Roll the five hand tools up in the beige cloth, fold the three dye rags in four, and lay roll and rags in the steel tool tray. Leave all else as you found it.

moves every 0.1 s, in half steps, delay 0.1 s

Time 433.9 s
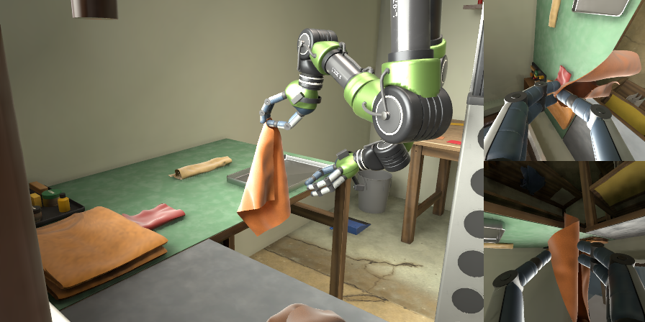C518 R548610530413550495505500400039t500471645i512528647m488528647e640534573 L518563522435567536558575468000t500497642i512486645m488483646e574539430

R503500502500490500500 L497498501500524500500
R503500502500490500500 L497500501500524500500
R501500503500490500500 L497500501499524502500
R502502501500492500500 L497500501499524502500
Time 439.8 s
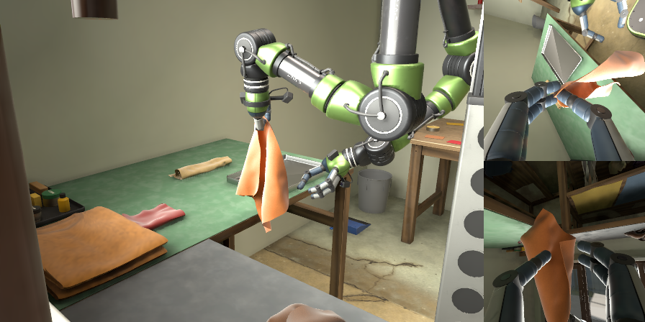C518 R545613532423547458548500412039t500471645i512528647m488528647e661531556 L513563526515567573486574435000t500497642i512486645m488484646e570541446

R486502495 L494498501500518500500
R486502495498498503500 L496500502500518500500
R486500495 L496500502500518500500
R488502496498498503500 L496500502500518500500
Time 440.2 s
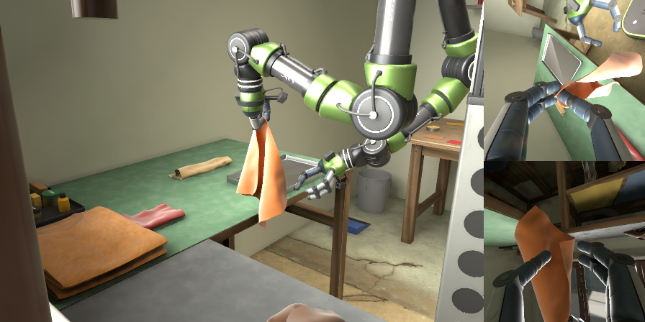C518 R543613531423545456550500413039t500471645i512528647m488528647e659532553 L512563526523567571479574436000t500497642i512486645m488484646e567541448

R488502496 L496498502502518501500
R487502498498496503500 L496498502502518501500
R486500495 L496498502500518500500
R486502495 L496498502500520500500
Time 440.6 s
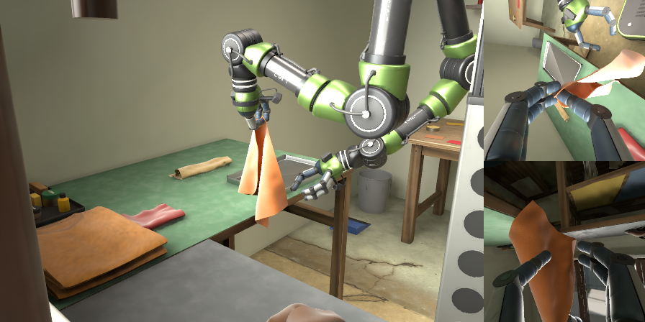C518 R541614531422544454551500414039t500471645i512528647m488528647e657533552 L511563527530567568473575439000t500497642i512486645m488484646e564541450

R486502495498498503500 L496500502500520500500
R486502495 L496500502500518500500
R488500496499498504500 L496498502500516500500
R489500498 L497498501500512500500
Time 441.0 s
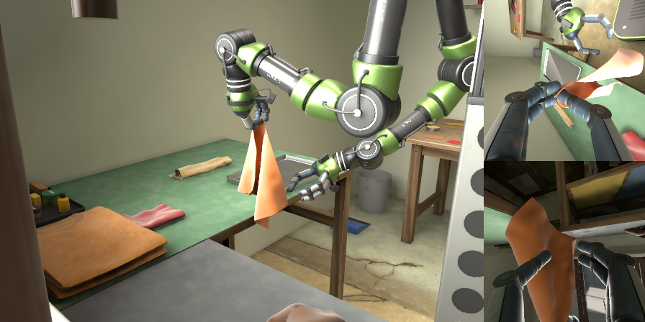C518 R538614530422542453552499414039t500471645i512528647m488528647e655534550 L511563527538567564466575443000t500497642i512486645m488484646e561540453

R494500498501498503500 L499498502500510500500
hold
hold
hold
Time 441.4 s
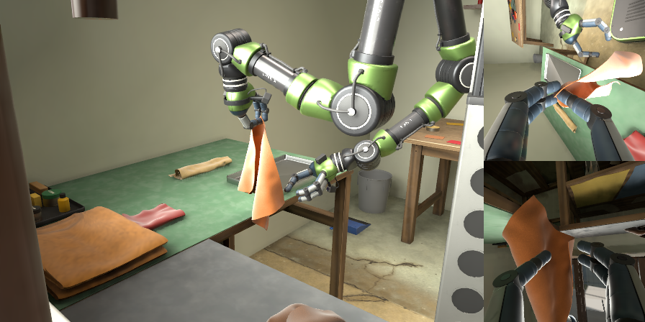C518 R537614530422541452553500415039t500471645i512528647m488528647e653534550 L510563528542567562463575445000t500497642i512486645m488484646e559540454

hold
hold
hold
R501500498
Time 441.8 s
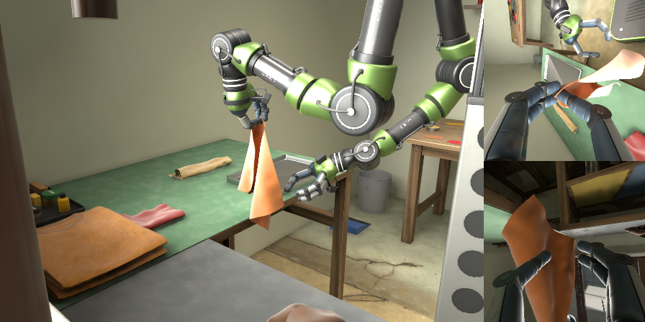C518 R537614530422541452553500415039t500471645i512528647m488528647e653534550 L510563528542567562463575445000t500497642i512486645m488484646e559540455

hold
hold
hold
hold
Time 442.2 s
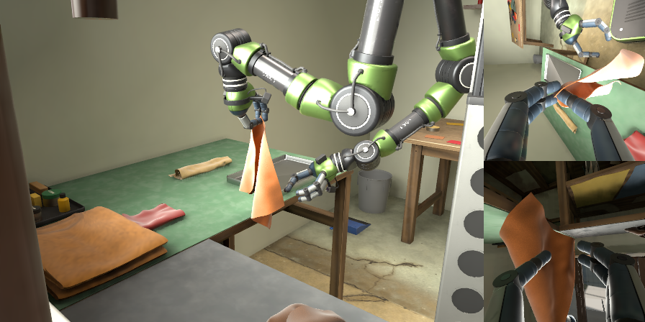C518 R537614530422541452553500415039t500471645i512528647m488528647e653534550 L510563528542567562463575445000t500497642i512486645m488484646e559540455

hold
hold
hold
hold
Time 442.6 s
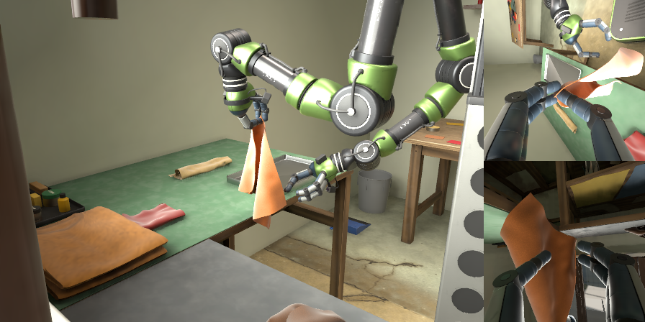C518 R537614530422541452553500415039t500471645i512528647m488528647e653534550 L510563528542567562463575445000t500497642i512486645m488484646e559540455

hold
hold
hold
hold
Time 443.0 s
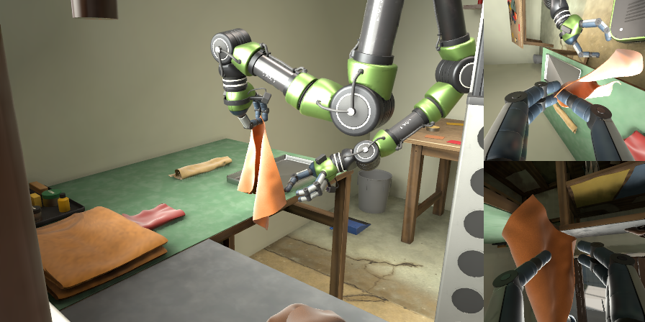C518 R536614530422541452553500415039t500471645i512528647m488528647e653534550 L510563528542567562463575445000t500497642i512486645m488484646e559540455

hold
hold
hold
hold
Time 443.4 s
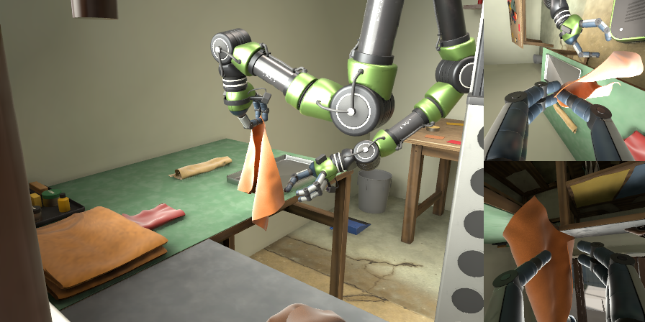C518 R537614530422541452553500415039t500471645i512528647m488528647e653534550 L510563528542567562463575445000t500497642i512486645m488484646e559540455

hold
hold
hold
hold
